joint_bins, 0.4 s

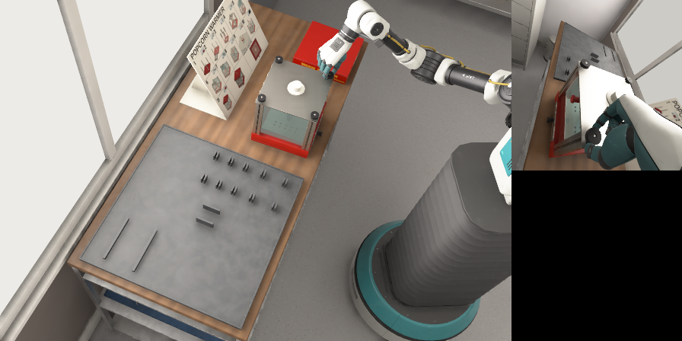R joints 40 47 93 69 -98 -26, 520 -419 238, 0 0 -100, 79 61 0, 12, tips 15 27 124, 15 64 126, 7 45 69, -10 41 62, -22 41 56. Torso joints 342. Base. Camera 940 754 1583, -10 -51 -86, -100 5 8

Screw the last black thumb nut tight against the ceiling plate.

128 127 127 127 128 127 39 118 129 128 138 127 128 128 128 128 128 128 128 128 128 128 128 128 128 128
